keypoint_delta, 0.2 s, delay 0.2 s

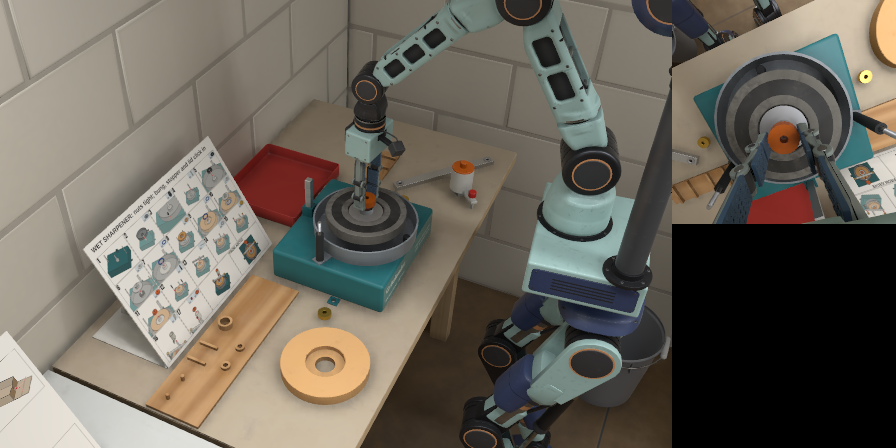R 73 1068 1365, -1 100 0, -55 0 -83, 40. Base. Camera 2032, 0 64 76, 100 -1 0

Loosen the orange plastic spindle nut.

R501500500508500512492500488
